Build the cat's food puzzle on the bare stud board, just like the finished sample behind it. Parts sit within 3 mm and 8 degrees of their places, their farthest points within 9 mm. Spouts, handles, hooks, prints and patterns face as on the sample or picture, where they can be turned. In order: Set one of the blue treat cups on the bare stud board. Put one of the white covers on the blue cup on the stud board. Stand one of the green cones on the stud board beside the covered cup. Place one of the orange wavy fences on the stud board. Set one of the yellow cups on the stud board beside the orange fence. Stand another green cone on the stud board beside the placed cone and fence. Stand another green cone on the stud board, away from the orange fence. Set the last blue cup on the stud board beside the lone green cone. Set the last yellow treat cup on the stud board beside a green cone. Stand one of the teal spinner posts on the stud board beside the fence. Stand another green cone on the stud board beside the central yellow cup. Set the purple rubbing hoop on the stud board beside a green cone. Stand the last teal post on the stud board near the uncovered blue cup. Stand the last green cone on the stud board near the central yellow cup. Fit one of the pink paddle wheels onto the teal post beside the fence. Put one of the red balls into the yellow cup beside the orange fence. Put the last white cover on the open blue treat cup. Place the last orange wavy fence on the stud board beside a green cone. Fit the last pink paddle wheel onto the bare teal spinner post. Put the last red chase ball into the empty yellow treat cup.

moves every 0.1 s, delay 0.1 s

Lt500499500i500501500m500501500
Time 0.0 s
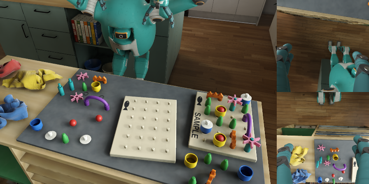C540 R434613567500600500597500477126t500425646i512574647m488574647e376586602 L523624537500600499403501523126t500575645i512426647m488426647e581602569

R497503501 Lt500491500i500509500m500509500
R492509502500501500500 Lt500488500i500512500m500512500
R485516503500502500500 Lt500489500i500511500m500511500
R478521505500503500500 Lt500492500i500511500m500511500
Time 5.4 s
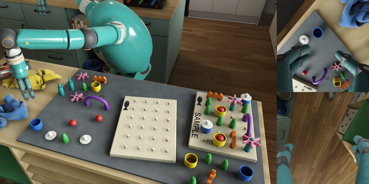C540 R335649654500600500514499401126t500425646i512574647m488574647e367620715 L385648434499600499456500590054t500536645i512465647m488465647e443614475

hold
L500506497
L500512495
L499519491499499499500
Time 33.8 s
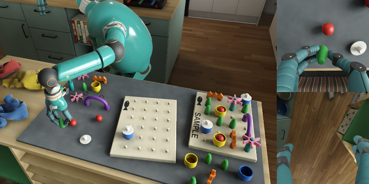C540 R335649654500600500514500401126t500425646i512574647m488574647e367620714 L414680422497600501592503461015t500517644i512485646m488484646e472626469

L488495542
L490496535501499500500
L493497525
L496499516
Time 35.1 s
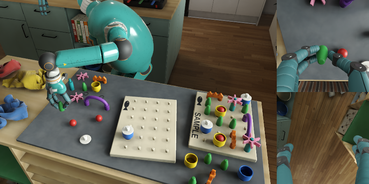C540 R339650655501600500513499401126t500425646i512574647m488574647e373620715 L411677442497600501592503461015t500517644i512485646m488484646e482624470

B476518489
B472521488
B467524486
B464526484
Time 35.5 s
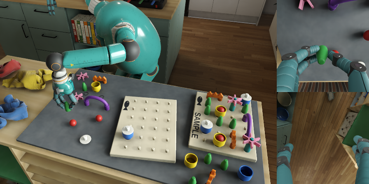C540 R353650656500600500510499400126t500425646i512574647m488574647e386620715 L418677441497600501591503459015t500517644i512485646m488484646e489624467

B460529482
B457531481
B454534479
B452536478
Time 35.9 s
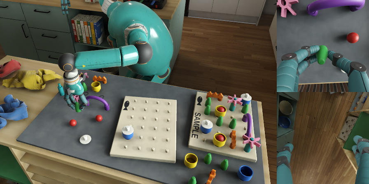C540 R377650658500600499504499400126t500425646i512574647m488574647e412620715 L430677440497600501589503454015t500517644i512485646m488484646e502624462

B450537477
B448539477
B446540476
B445540476
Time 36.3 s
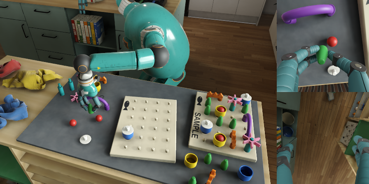C540 R412650658500600499496499400126t500425646i512574647m488574647e455620712 L447677436497600501585503447015t500517644i512485646m488484646e523624452

B446540475
B446540475
B446540476
B447539477
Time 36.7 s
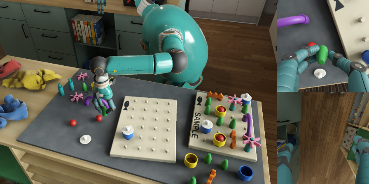C540 R444649656500600499489499401126t500425646i512574647m488574647e491620707 L464677432497600502580503441015t500517644i512485646m488484646e539624442

B448539477
B450537477
B452535478
B455533480
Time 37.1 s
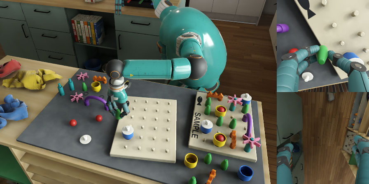C540 R474649652500600499482499402126t500425646i512574647m488574647e524620699 L478677427497600502576503435015t500517644i512485646m488484646e555624432

B458531481
B461528483
B465525484
B469523486
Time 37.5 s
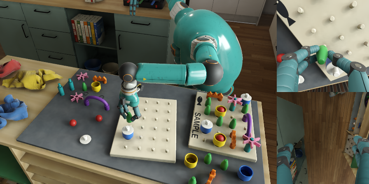C540 R495649647500600500478500403126t500425646i512574647m488574647e544620693 L488677423497600502573503432015t500517644i512485646m488484646e563624425

B474520488
B478516490
B482512492
B487509494
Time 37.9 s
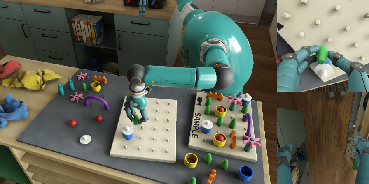C540 R511649643500600500474500403126t500425646i512574647m488574647e564620686 L496677419497600502570503429015t500517644i512485646m488484646e572624418

B492506497
hold
hold
hold
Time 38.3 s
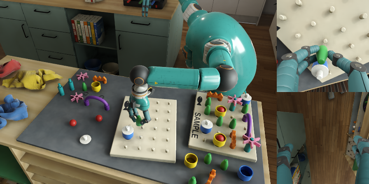C540 R513649643500600500473500404126t500425646i512574647m488574647e567620685 L497677419497600502570503429015t500517644i512485646m488484646e573624417

hold
hold
hold
hold
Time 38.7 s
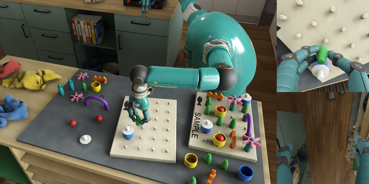C540 R513649643500600499473500404126t500425646i512574647m488574647e567620685 L497677419497600502570503429015t500517644i512485646m488484646e573624417

hold
L504496502500499500500
L507494503
L506503503500499500500
L504513502
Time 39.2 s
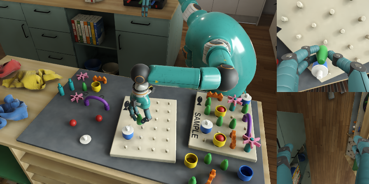C540 R513649643500600499473500404126t500425646i512574647m488574647e567620685 L499676420497600502571503429015t500517644i512485646m488484646e575624416

L502514501
L500509500
L500504500
hold
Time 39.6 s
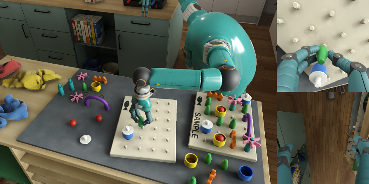C540 R513649643500600499473500404126t500425646i512574647m488574647e567620685 L499680420498600502571503430015t500517644i512485646m488484646e576624416

hold
L501500500501499500500
L503501500
L504502500
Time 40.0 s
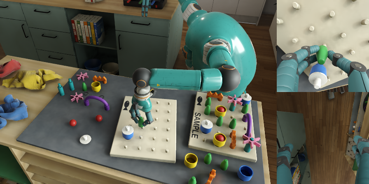C540 R513649643500600499473500404126t500425646i512574647m488574647e567620685 L500681420497600503572504430015t500517644i512485646m488484646e577624416

L504502501
L502504501
L501506500
L500509499
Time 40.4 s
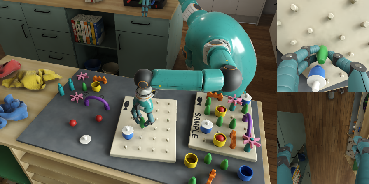C540 R513649643500600499473500404126t500425646i512574647m488574647e567620685 L501682420497600503572504430015t500517644i512485646m488484646e578624416

L500511499
L500514500
L500517500
L500514500
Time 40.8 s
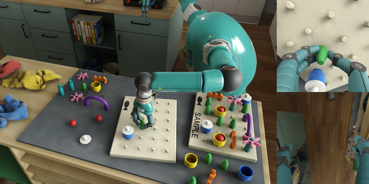C540 R513649643500600499473499404126t500425646i512574647m488574647e567620685 L501686420497600503572504430015t500517644i512485646m488484645e578625416

hold
hold
L500505500t500480491i500516494m500516494
L500499500t500493498i500506499m500506499
L500498500t500501500i500499500m500499500
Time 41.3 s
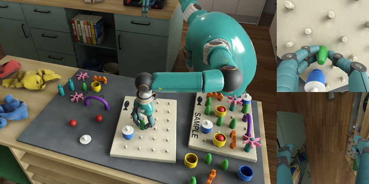C540 R513650643500600499473500404126t500425646i512574647m488574647e567620685 L501686420497600503572504430016t500517644i512484646m488483646e578625416

Lt500502500i500498500m500498500
Lt500502499i500497499m500497499
hold
hold
hold
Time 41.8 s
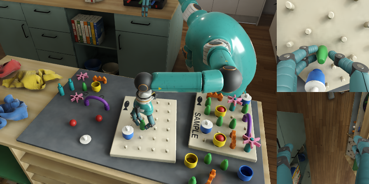C540 R513649643500600499473500404126t500425646i512574647m488574647e567620685 L501685420498600503572504430022t500520644i512481646m488480645e578625416

L500493500t500499500
L500485500t500500502i500500501m500501501
L500476500t500498500i500502500
L501470499t500501501i500500501m500500501
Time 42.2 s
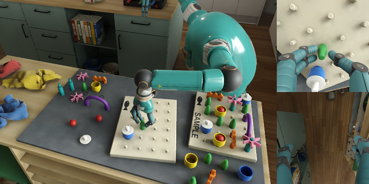C540 R513649643500600499473500404126t500425646i512574647m488574647e567620685 L501679420497600503572504430022t500520645i512481646m488480646e578624416

L506465493501500500500t500495499i500504499m500504499
L514466486501499500500t500488496i500510497m500509497
L524476475500498500500t500502501i500499501m500500501
L532489468500497500500
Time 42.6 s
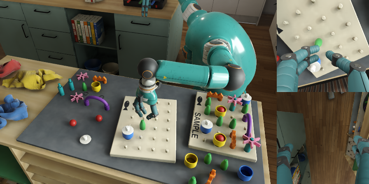C540 R513649643500600499473500404126t500425646i512574647m488574647e567620685 L507666414497600503573505431010t500513643i512487645m488485645e582623416

L536498464500496500500i500494502m500495502
L537502464500496500500e531504499
L536504464500497501500
L536504464501497501500
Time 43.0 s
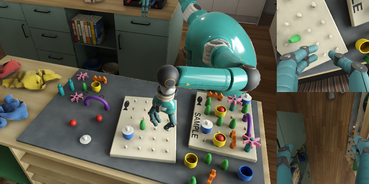C540 R513649643500600499473499404126t500425646i512574647m488574647e567620685 L522666398496600504576506435023t500520645i512481647m488481647e596624415

L537504463500497500500
L536503464500496500500
L536503464500496500500
L536503464500497500500
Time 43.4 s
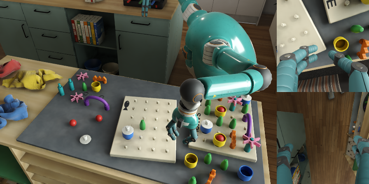C540 R513649643500600499473499404126t500425646i512574647m488574647e567620685 L536668385495600504579507439023t500521645i512481647m488481647e603624416

L536504464500497500500e511504501
L536504465500496501500
L533506467500497501500
L530509470499497500500
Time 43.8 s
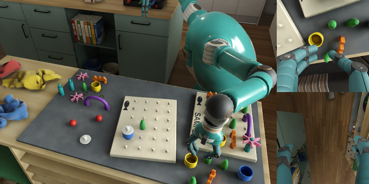C540 R513649643500600499473500404126t500425646i512574647m488574647e567620685 L553670367493600505582508444023t500521645i512481647m488481647e609625417

L522514478
L515517486
L507515493500499500500
L502510497
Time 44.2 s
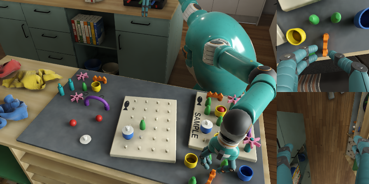C540 R513649643500600499473500404126t500425646i512574647m488574647e567620685 L560676360493600505583508445023t500521645i512481647m488481647e609626417

L500505499
hold
hold
hold
L498505500
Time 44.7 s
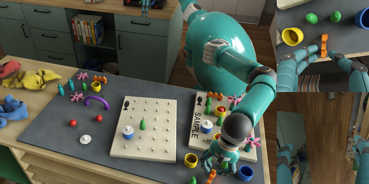C540 R513649643500600499473500404126t500425646i512574647m488574647e567620685 L560677360493600505584508446023t500521645i512481647m488481647e609627417

L498512499
L498518499
L498521499499500500500
L499520500
